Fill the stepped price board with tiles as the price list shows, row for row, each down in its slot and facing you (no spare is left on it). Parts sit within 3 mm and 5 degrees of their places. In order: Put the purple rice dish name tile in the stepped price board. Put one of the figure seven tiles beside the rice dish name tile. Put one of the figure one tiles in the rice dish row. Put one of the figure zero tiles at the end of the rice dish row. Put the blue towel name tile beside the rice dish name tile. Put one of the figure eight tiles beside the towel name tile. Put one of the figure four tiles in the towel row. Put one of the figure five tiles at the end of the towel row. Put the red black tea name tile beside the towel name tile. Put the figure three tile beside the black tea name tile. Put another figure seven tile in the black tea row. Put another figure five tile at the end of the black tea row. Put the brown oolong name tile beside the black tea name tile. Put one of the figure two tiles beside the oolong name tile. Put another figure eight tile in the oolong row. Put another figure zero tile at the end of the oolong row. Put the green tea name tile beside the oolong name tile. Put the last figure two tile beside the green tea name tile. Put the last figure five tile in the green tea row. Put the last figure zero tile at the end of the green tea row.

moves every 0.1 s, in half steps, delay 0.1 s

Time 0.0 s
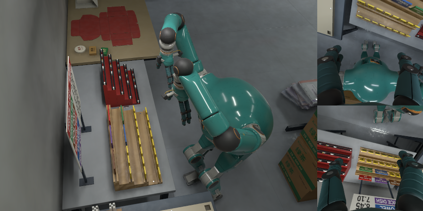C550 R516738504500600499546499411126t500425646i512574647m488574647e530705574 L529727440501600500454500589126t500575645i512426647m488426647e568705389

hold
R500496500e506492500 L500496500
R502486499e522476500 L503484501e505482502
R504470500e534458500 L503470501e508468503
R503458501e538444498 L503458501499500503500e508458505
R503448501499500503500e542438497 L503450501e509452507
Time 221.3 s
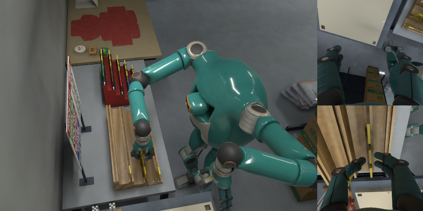C550 R493796421500600500598500521019t500481645i512517646m488517646e485740496 L558732354501600500457500590126t500575645i512426647m488426647e628695351

R500500500
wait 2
R499516498
R501530497t500504500i500496500m500496500
R502532499m500495500
R500524500t500505500i500495500
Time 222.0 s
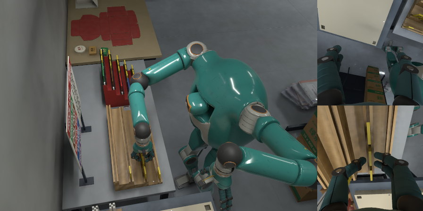C550 R493800421500600500598500521014t500484645i512515646m488515647e485743496 L558732353501600500457500590126t500575645i512426647m488426647e628695351

R500514500500502500500t500505500i500495500m500495500
Rt500505500i500495500m500495500
Rt500505500i500495500m500495500
R500500500t500505500i500495500m500495500
Rt500503499i500498499m500498499
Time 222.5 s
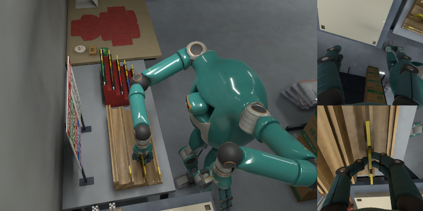C550 R493802421500600500598500520003t500489646i512510647m488509647e486744496 L558732353500600500457500590126t500575645i512426647m488426647e629695351

Rt500509496i500494497m500493497
R500500500t500515492i500489494m500488494
R500484500t500516491i500487494m500487494
R500464500t500516492m500486494
R500436500
R501416502
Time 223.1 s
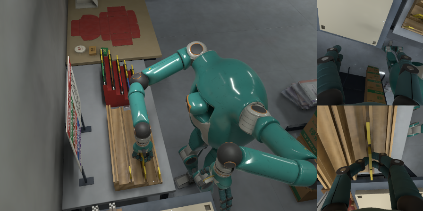C550 R493797421500600500598500520000t500491645i512509646m488509647e485742496 L558732353501600500457500590126t500575645i512426647m488426647e628695351

R495414510
R490426523
R477440547e474458544
R468450572e467452570
R461460588
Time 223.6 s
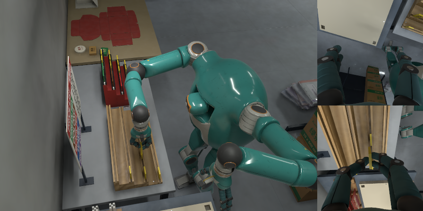C550 R489776431500600500598500520000t500491645i512509646m488509647e479728505 L558732353501600500457500590126t500575645i512426647m488426647e628695351

R459466595
R460474597
R458474597e488472599
R456472598e494458603
R458470597
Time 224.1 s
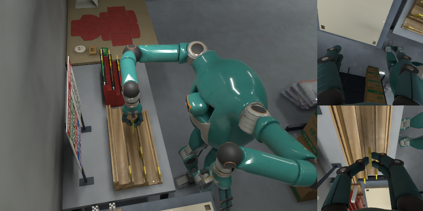C550 R478768457500600499598500520000t500491645i512509646m488509647e475720532 L558732353500600500457500590126t500575645i512426647m488426647e629695351

R460474597
R458470597
R458472597
R460472597
R459472599
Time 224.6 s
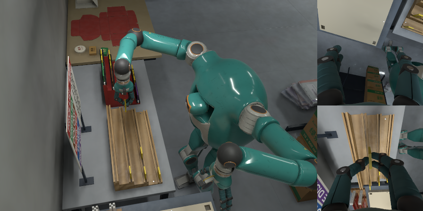C550 R467760484500600500598500520000t500491645i512509646m488509647e479715557 L558732353500600500457500590126t500575645i512426647m488426647e628695351

R459472599
R458472597
R458472597
R460472597500498500500
R460472597
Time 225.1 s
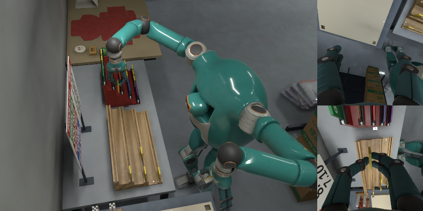C550 R456754508500600500598500520000t500491645i512509646m488509647e487711572 L558732353500600500457500590126t500575645i512426647m488426647e628695351

R459472599
R460472597
R460472597
R460472597
R460472597
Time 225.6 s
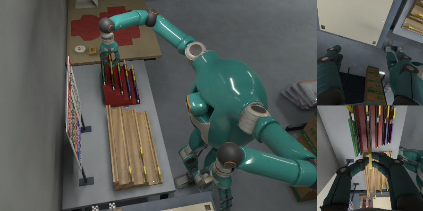C550 R444745537500600500598500520000t500491645i512509646m488509647e498706585 L558732353500600500457500590126t500575645i512426647m488426647e628695351

R460472597500500500500
R459474595e508490505
R459474595e502490499
R460472597500500500500e495490491
R460474597e483498483
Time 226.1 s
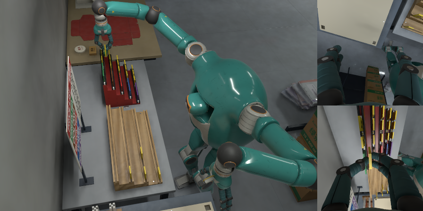C550 R434738561500600499598500520000t500491645i512509646m488509647e500704586 L558732353501600500457500590126t500575645i512426647m488426647e628695351

R459480595e475498475
R460498590502500499500e469500465
R465510577
R473530559
R481556539
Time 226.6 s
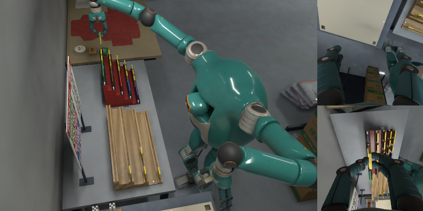C550 R423738586500600500598500520000t500491645i512509646m488509647e493704578 L558732353501600500457500590126t500575645i512426647m488426647e628695351

R486572525
R492576514
R498568505
R500546500
R499526498
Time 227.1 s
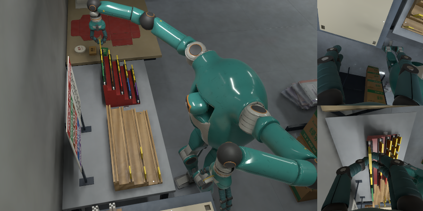C550 R422756590500600500598500520000t500491645i512509646m488509647e495711582 L558732354500600500457500590126t500575645i512426647m488426647e629695351

R499510498
R499506498
hold
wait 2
R501500502
R503506503
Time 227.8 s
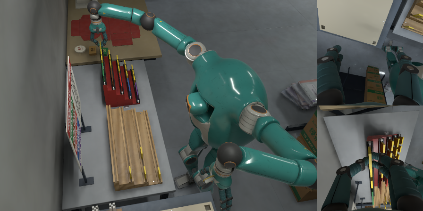C550 R422757590500600500598500520000t500491645i512509646m488509647e495712583 L558732353501600500457500590126t500575645i512426647m488426647e629695351

R503510503
R503510501
R500510500m500485493
R499510498
R497512499
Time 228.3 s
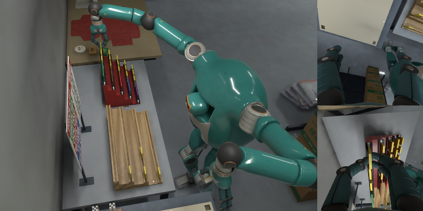C550 R422759590500600500598500520000t500491645i512509646m488508647e496712584 L558732353501600500457500590126t500575645i512426647m488426647e628695351

R497512499
R497512499
R499510498
R500508500
hold
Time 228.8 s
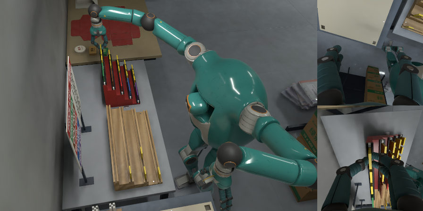C550 R422763590500600500598500520000t500491645i512509646m488508646e496713584 L558732353501600500457500590126t500575645i512426647m488426647e629695351

hold
R498504501t500509496i500493497m500492496
Rt500501500i500499500m500499500
Rt500499500i500501500m500501500
Rt500498500i500503500m500502500
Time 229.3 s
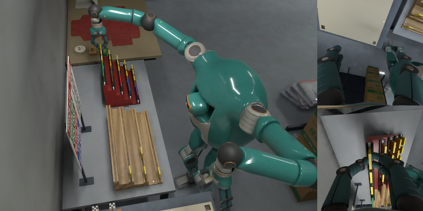C550 R422763590500600500598500520002t500490645i512509646m488509647e496713584 L558732353501600500457500590126t500575645i512426647m488426647e628695351

Rt500497500i500504500m500504500
Rt500493500i500507500m500508500
Rt500493500
Rm500504500
hold
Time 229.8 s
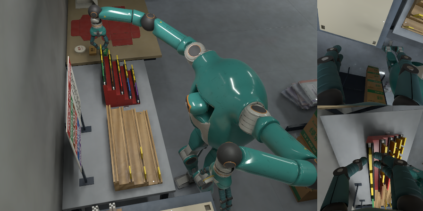C550 R422763590500600500598500520017t500483645i512516646m488517647e496714584 L558732353501600500457500590126t500575645i512426647m488426647e628695351

hold
hold
hold
R500484500
R503466501500498500500
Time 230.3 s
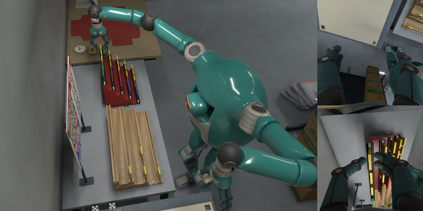C550 R422763590500600500598500520019t500481645i512517646m488517647e496713584 L558732353501600500457500590126t500575645i512426647m488426647e628695351

R510452503
R521446509t500496500i500504500m500504500
R543454522t500487500i500513500m500513500
R563466536t500485500i500515500m500515500
R580480547500500500500t500489500
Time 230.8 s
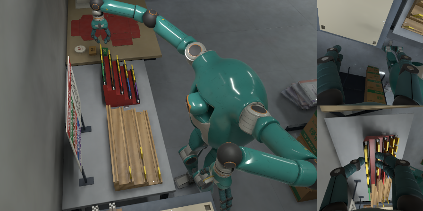C550 R428751593500600500598500521034t500474646i512525647m488524647e504707590 L558732353501600500457500590126t500575645i512426647m488426647e628695351

R589490549
R594496550500500500500
R593498546
R580500542e583450515
R564500533e561468509
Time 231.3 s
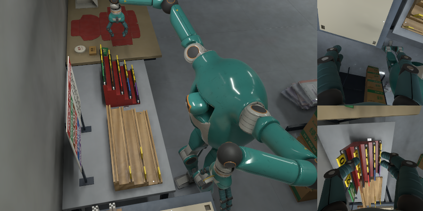C550 R453749606500600500598500520050t500466646i512533646m488533647e529691600 L558732353500600500457500590126t500575645i512426647m488426647e629695351

R541500523
R523500515
R508500505
hold
hold
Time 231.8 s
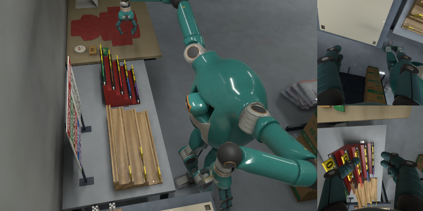C550 R461749610500600500598500520050t500466646i512533646m488533647e535689600 L558732353500600500457500590126t500575645i512426647m488426647e628695351

hold
hold
hold
hold
hold
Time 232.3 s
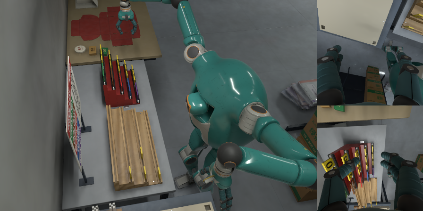C550 R461749610500600500598500520050t500466646i512533646m488533647e535689600 L558732353501600500457500590126t500575645i512426647m488426647e628695351

hold
hold
hold
hold
hold
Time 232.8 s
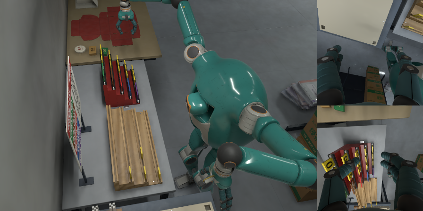C550 R461749610500600500598500520050t500466646i512533646m488533647e535689600 L558732353501600500457500590126t500575645i512426647m488426647e628695351

done
